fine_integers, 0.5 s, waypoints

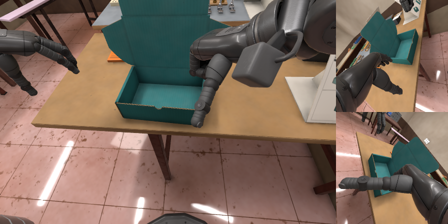R 424 67 968, 7 12 -99, 47 87 14, 39, tips 111 -13 65, 20 42 64, 5 42 63, -10 38 59, -22 37 55. L 352 406 967, 10 -9 -99, -78 61 -13, 91, tips 15 6 124, 21 -100 125, 4 -100 125, -13 -101 122, -28 -100 104. Base. Head 21 41. Camera 185 32 1204, 53 27 -80, 35 -93 -8
42431,6656,96759,7495,30023,2071,3941,11081,-1252,6465,2031,4192,6356,543,4188,6314,-1000,3788,5880,-2186,3748,5515,35229,40572,96653,-13499,27715,-1905,9102,1493,619,12447,2120,-10008,12540,423,-9958,12536,-1273,-10073,12169,-2765,-9970,10448,0,0,0,3677,7163

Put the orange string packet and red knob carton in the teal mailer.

41272,5243,96282,7239,30133,1874,3897,11023,-1497,6380,2014,4143,6385,543,4178,6310,-1020,3712,5860,-2203,3729,5524,39033,43928,96719,-15150,27067,-1167,9600,1493,1619,12047,2120,-11008,12140,423,-11057,12236,-1273,-11173,11969,-2765,-10870,9948,6,6,0,3654,7170
